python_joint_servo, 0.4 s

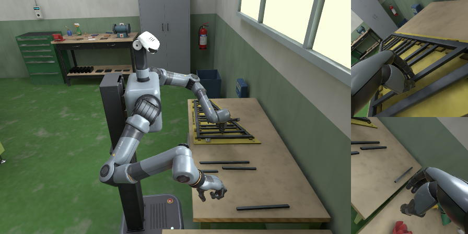R joints -37 35 54 133 78 -83 -22, 300 -518 176, 5 1 -100, 98 18 5, 41, tips 17 18 124, 26 76 125, 6 76 125, -13 41 66. L joints 66 35 -86 101 57 -113 166, 524 114 44, 6 5 -100, -9 -99 -6, 6, tips 16 -36 123, 24 -58 125, 6 -58 124, -14 -43 56. Torso joints 707. Base. Camera 134 -1130 909, 6 86 -51, 100 -9 -4
right.servo_j([-0.648, 0.614, 0.948, 2.321, 1.366, -1.442, -0.377])
right.gripper.move(0.041)
right.move_thumb(0.017, 0.018, 0.124)
right.move_index(0.026, 0.076, 0.125)
right.move_middle(0.006, 0.076, 0.125)
right.move_ring(-0.013, 0.041, 0.066)
left.servo_j([1.149, 0.619, -1.493, 1.762, 0.994, -1.966, 2.897])
left.gripper.move(0.006)
left.move_thumb(0.016, -0.036, 0.123)
left.move_index(0.024, -0.058, 0.125)
left.move_middle(0.006, -0.058, 0.124)
left.move_ring(-0.014, -0.043, 0.056)
torso.move(0.707)
base.move(0.000, 0.000, 0.000)

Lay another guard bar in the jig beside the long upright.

right.servo_j([-0.649, 0.613, 0.949, 2.322, 1.367, -1.442, -0.378])
right.gripper.move(0.042)
right.move_thumb(0.016, 0.017, 0.123)
left.servo_j([1.141, 0.614, -1.501, 1.736, 0.990, -1.953, 2.875])
left.gripper.move(0.000)
left.move_thumb(0.023, -0.070, 0.106)
left.move_index(0.022, -0.036, 0.114)
left.move_middle(0.006, -0.043, 0.115)
left.move_ring(-0.013, -0.043, 0.056)
